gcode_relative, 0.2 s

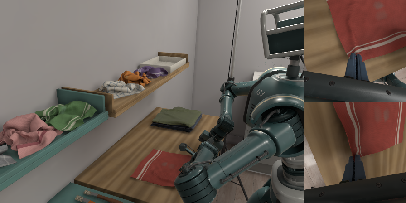R 347 -129 841, 49 5 -87, 87 7 49, 2. L 354 104 855, 43 -26 -87, -51 -86 0, 2. Base. Camera 138 973 1509, 37 -87 -33, -92 -39 1

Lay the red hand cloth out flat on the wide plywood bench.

T1 G91 G1 X-14.4 Y-0.1 Z-10.7 A-0.2 B0.6 C0.0 S0.0
T2 G91 G1 X-12.4 Y-0.5 Z-13.1 A0.5 B0.9 C-0.1 S0.0
